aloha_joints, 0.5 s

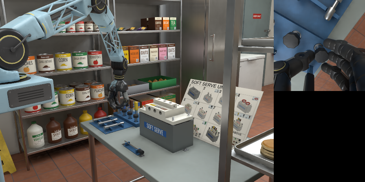R joints -11 62 11 82 -10 37 -83, 786 254 70, -2 7 -100, -29 95 7, 26, tips 0 -21 175, 30 16 176, 0 28 179, -30 16 176. Torso joints 614. Base. Camera -203 -892 527, 69 68 -23, 70 -72 -3
[-0.184, 1.082, 0.199, 1.432, -0.178, 0.645, -1.447, 0.17, 0.000, -0.021, 0.175, 0.030, 0.016, 0.176, 0.000, 0.028, 0.179, -0.030, 0.016, 0.176, 0.614, 0.000, 0.000, 0.000]

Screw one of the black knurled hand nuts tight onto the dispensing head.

[-0.053, 0.900, 0.251, 1.611, -0.221, 0.678, -1.683, 0.07, 0.000, -0.012, 0.172, 0.030, 0.015, 0.176, 0.000, 0.015, 0.175, -0.030, 0.014, 0.176, 0.614, 0.000, 0.000, 0.000]
